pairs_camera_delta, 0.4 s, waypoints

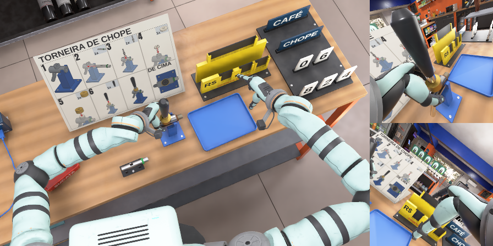R 179 -94 1229, -33 10 94, -37 -93 -3, 61, tips 13 -10 103, 13 89 104, 6 37 63. L -64 -8 1302, 44 37 82, -11 93 -36, 42, tips 13 -12 104, 18 -66 105, 3 -66 105. Base. Camera 2197, 0 -35 -94

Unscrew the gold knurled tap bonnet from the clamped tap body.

R: position x=+1 y=+0 z=+0 rotation rx=+0.0 ry=-0.1 rz=+0.0 thumb thumb_x=+0 thumb_y=+0 thumb_z=+0 index index_x=+1 index_y=+0 index_z=+0 middle middle_x=+0 middle_y=+0 middle_z=+0 | L: position x=-2 y=-5 z=-3 rotation rx=-0.5 ry=+19.7 rz=+49.2 grip=-1 thumb thumb_x=+0 thumb_y=-1 thumb_z=+1 index index_x=+0 index_y=-1 index_z=+0 middle middle_x=+0 middle_y=-1 middle_z=+0 | base forward=+0 left=+0 turn_left=+0.0
